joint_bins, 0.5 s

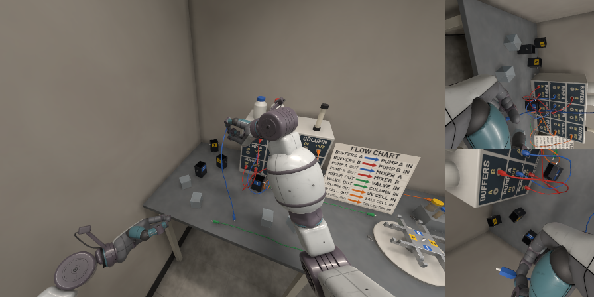R joints 46 13 -13 120 36 -91 157, 741 -57 1228, 67 75 1, 22 -19 -96, 0, tips 25 49 134, 28 64 135, 9 56 78. L joints -8 37 1 125 -87 41 -111, 478 156 1003, 12 -97 19, -78 2 62, 7, tips 24 -39 134, 27 -78 135, 8 -54 93. Torso joints 541. Base. Camera 151 -6 1537, 81 -6 -58, -7 -100 0

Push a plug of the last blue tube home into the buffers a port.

129 130 127 90 117 113 145 0 128 128 128 128 128 128 128 128 128 128 128 128 128 128 128 128 16 128 128 128 128 128 128 128 128 128 128 128 128 128
